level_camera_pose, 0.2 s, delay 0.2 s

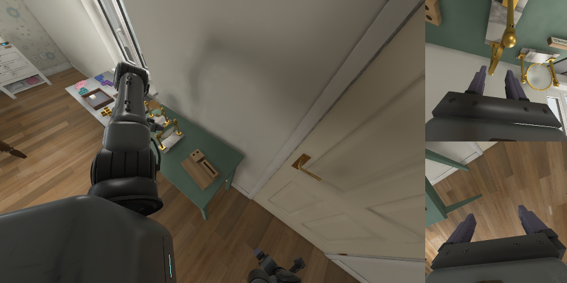R 217 759 -64, 2 98 19, 62 13 -77, 94. L -365 720 646, 29 78 56, -87 -3 48, 42. Base. Head 74 54. Camera 961, 0 81 59, 100 0 0
R554690234502598519562513423094 L409680412529578556413497548042 B500500500 E500500

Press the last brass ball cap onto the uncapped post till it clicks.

L417689424534579551419496559032
